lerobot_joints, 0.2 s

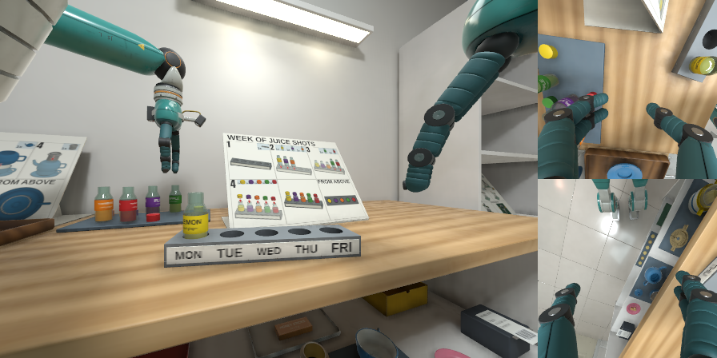R joints 126 42 -67 111 108 -96 10, 371 14 130, 0 0 -100, 0 100 0, 126, tips 0 -75 146, 12 74 147, -12 74 147. L joints 92 140 -64 112 -62 91 -111, 284 534 157, 0 1 -100, -37 -93 -1, 52, tips 0 35 145, 12 -34 147, -12 -34 147. Torso joints 389. Base. Head 46 0. Camera 159 64 126, 70 72 0, 72 -70 0
{"right_j1.pos": 126.4, "right_j2.pos": 41.8, "right_j3.pos": -67.0, "right_j4.pos": 111.4, "right_j5.pos": 108.3, "right_j6.pos": -95.9, "right_j7.pos": 9.6, "right_grip.pos": 100, "right_thumb_x.pos": 0.0, "right_thumb_y.pos": -74.9, "right_thumb_z.pos": 145.6, "right_index_x.pos": 11.5, "right_index_y.pos": 73.6, "right_index_z.pos": 146.7, "right_middle_x.pos": -11.5, "right_middle_y.pos": 73.6, "right_middle_z.pos": 146.7, "left_j1.pos": 92.3, "left_j2.pos": 139.8, "left_j3.pos": -64.5, "left_j4.pos": 112.5, "left_j5.pos": -61.6, "left_j6.pos": 91.2, "left_j7.pos": -111.1, "left_grip.pos": 41, "left_thumb_x.pos": 0.0, "left_thumb_y.pos": 34.8, "left_thumb_z.pos": 145.4, "left_index_x.pos": 11.5, "left_index_y.pos": -33.9, "left_index_z.pos": 147.0, "left_middle_x.pos": -11.5, "left_middle_y.pos": -34.3, "left_middle_z.pos": 146.6, "t1.pos": 388.6, "forward.pos": 0.0, "left.pos": 0.0, "turn_left.pos": 0.0, "pan.pos": 45.8, "tilt.pos": 0.0}

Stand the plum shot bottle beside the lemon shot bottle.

{"right_j1.pos": 126.4, "right_j2.pos": 41.8, "right_j3.pos": -67.0, "right_j4.pos": 111.3, "right_j5.pos": 108.3, "right_j6.pos": -95.9, "right_j7.pos": 9.6, "right_grip.pos": 100, "right_thumb_x.pos": 0.0, "right_thumb_y.pos": -74.9, "right_thumb_z.pos": 145.6, "right_index_x.pos": 11.5, "right_index_y.pos": 73.6, "right_index_z.pos": 146.8, "right_middle_x.pos": -11.5, "right_middle_y.pos": 73.6, "right_middle_z.pos": 146.8, "left_j1.pos": 91.2, "left_j2.pos": 138.4, "left_j3.pos": -67.6, "left_j4.pos": 103.1, "left_j5.pos": -63.4, "left_j6.pos": 91.3, "left_j7.pos": -120.0, "left_grip.pos": 41, "left_thumb_x.pos": 0.0, "left_thumb_y.pos": 34.8, "left_thumb_z.pos": 145.3, "left_index_x.pos": 11.5, "left_index_y.pos": -33.8, "left_index_z.pos": 147.0, "left_middle_x.pos": -11.5, "left_middle_y.pos": -34.2, "left_middle_z.pos": 146.7, "t1.pos": 388.6, "forward.pos": 0.0, "left.pos": 0.1, "turn_left.pos": 0.0, "pan.pos": 45.7, "tilt.pos": 0.1}
